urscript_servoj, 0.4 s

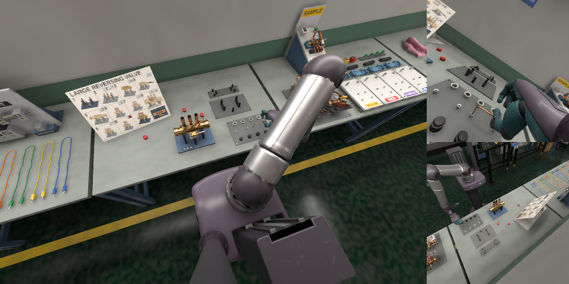R joints 53 62 -14 106 -74 -74 23, 420 -298 76, 47 15 -87, 87 7 49, 5, tips 18 32 106, 18 61 108, 6 43 74, -10 40 66, -21 39 59. Torso joints 812. Base. Camera 2 132 822, 44 -14 -89, -30 -95 0
servoj([0.9229, 1.0879, -0.2403, 1.8451, -1.2869, -1.2906, 0.4001])
rq_move(241)
set_thumb([0.018, 0.032, 0.106])
set_index([0.018, 0.061, 0.108])
set_middle([0.006, 0.043, 0.074])
set_ring([-0.010, 0.040, 0.066])
set_little([-0.021, 0.039, 0.059])
set_torso([0.812])
set_base([0.000, 0.000, 0.0000])

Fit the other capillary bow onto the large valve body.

servoj([0.9200, 1.1434, -0.2349, 1.7821, -1.2339, -1.2433, 0.4032])
rq_move(242)
set_index([0.018, 0.062, 0.108])
set_ring([-0.010, 0.040, 0.065])
set_base([0.000, 0.000, 0.0001])
